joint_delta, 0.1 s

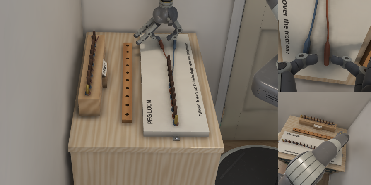R joints -3 36 5 90 -21 63 -56, 656 74 864, 0 0 -100, 66 75 0, 29, tips 0 -27 158, 30 122 159, 0 25 160, -30 125 157. Torso joints 668. Base. Camera -327 1425 1862, 50 -60 -62, -76 -65 2

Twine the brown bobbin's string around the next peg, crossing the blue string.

R499504502492497505492499t500500500i500503497m500500500r500500500
